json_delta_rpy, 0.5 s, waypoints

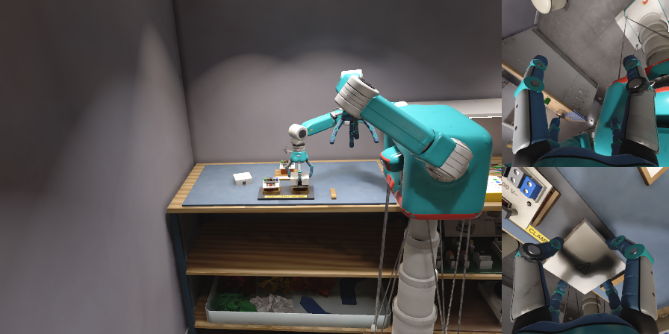R 462 -394 108, -1 1 -100, -100 0 1, 81, tips 0 -47 123, 46 0 123, 0 47 123, -48 0 123. L 272 60 426, 1 50 -87, -1 -87 -50, 126, tips 0 73 123, 73 0 123, 0 -73 123, -73 0 123. Base. Camera 446 1370 864, 13 -92 -37, -99 -11 -7

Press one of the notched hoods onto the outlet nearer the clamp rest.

{"right": {"position": {"x": -0.6, "y": -0.3, "z": -14.9}, "rotation": {"roll": -0.1, "pitch": -0.3, "yaw": -0.1}, "grip": 0.52, "thumb": {"thumb_x": 0.0, "thumb_y": 23.8, "thumb_z": -4.7}, "index": {"index_x": -35.0, "index_y": 2.0, "index_z": -10.0}, "middle": {"middle_x": 1.0, "middle_y": -36.0, "middle_z": -10.0}, "ring": {"ring_x": 36.0, "ring_y": 2.0, "ring_z": -10.0}}, "left": {"position": {"x": 0.1, "y": 0.1, "z": 0.0}}}
